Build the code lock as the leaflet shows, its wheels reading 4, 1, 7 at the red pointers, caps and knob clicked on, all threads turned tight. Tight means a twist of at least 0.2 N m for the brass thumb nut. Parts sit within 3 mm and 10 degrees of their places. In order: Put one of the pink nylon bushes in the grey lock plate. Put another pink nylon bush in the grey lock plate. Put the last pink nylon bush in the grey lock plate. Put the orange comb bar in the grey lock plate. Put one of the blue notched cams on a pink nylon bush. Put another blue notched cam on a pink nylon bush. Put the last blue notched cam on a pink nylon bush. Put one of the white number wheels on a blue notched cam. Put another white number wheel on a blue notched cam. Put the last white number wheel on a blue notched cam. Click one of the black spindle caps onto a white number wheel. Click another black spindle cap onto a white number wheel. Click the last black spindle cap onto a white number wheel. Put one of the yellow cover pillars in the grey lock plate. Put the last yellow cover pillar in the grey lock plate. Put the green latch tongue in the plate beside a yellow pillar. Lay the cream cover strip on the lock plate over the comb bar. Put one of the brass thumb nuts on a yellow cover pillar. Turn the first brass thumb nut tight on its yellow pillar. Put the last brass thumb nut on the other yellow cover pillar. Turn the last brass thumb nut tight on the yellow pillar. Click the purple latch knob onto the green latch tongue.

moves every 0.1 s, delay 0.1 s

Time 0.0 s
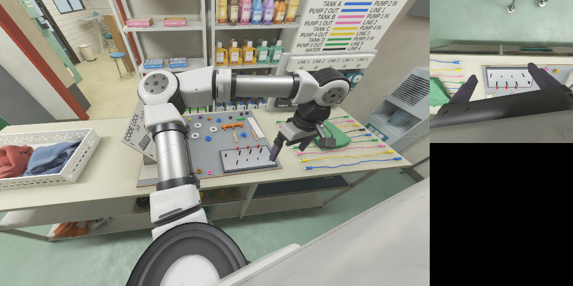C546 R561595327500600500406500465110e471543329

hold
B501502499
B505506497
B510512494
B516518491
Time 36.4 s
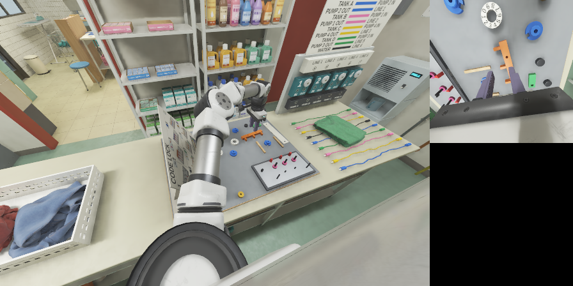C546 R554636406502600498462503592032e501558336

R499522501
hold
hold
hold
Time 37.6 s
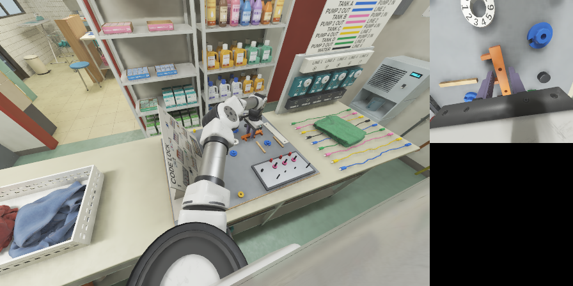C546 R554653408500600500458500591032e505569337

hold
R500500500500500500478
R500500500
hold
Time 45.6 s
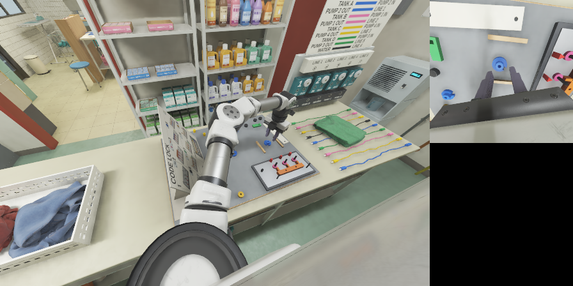C546 R577642393500600500563500422036e508568337

hold
hold
hold
hold
R500507500500499500500
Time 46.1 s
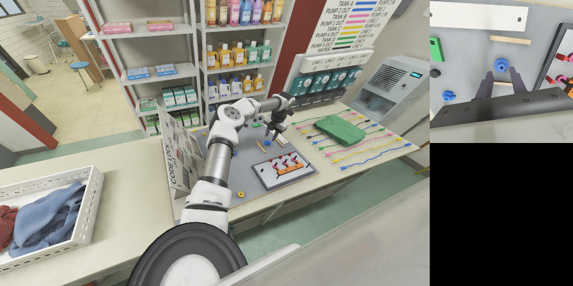C546 R577643393500600500563500422036e509569337

R500514500
R500517499
R500514500
R500512500
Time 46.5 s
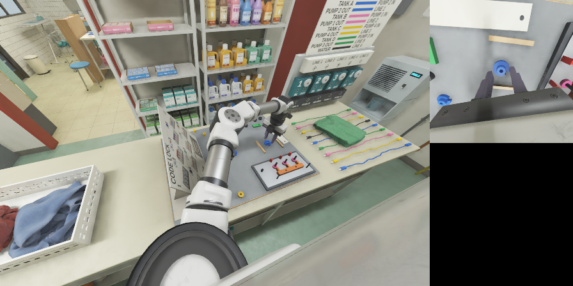C546 R578648393500600500564500423036e509572337

R500511500
hold
hold
hold
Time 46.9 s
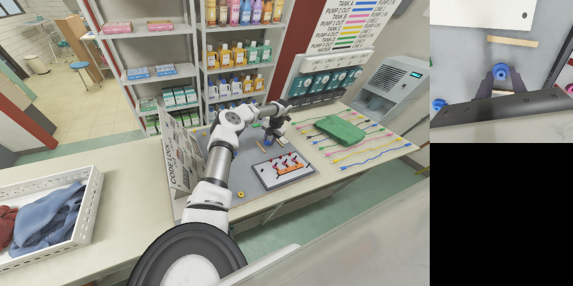C546 R577652393500600500564500423036e510574337

R500500500500499500475
hold
hold
hold
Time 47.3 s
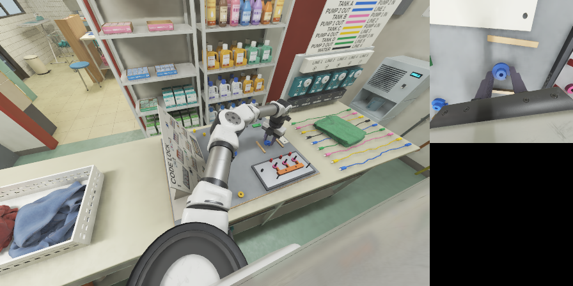C546 R577652393500600500564500424036e510574337

hold
hold
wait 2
R500484500
R501468498
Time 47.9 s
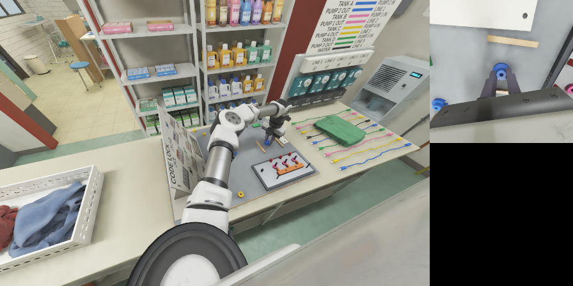C546 R577652393500600500564500424021e510574337

R507460490500495500500
R515463479499489500500e502473497
R522473471499485500500
R525485466500483500500
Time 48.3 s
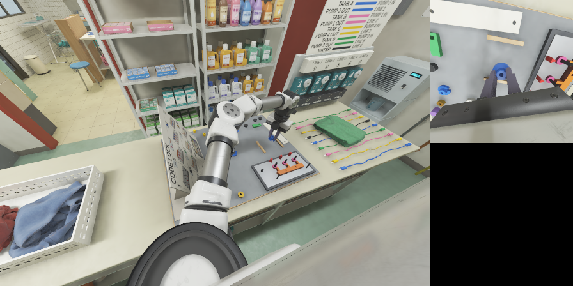C546 R581637389500600500570500429021e509565336

R526495464500481500500
R526498464499481500500
R527500464499481500500
R526502465500482500500
